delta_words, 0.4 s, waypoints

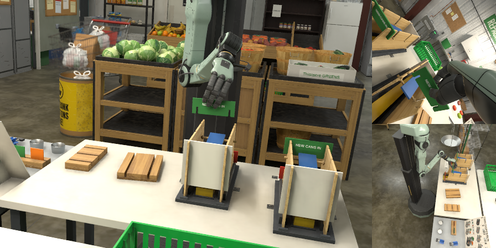R 123 349 1441, -34 92 -17, 1 -18 -98, 0, tips 22 56 146, 28 76 148, 4 71 152, -16 78 145. Base. Camera 624, 2 29 96, 100 -7 0

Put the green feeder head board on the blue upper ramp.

R right 26 down 14 away 9 tipaway 1 tipleft 1t505530482i499482493m501489495r500500500 B501500500
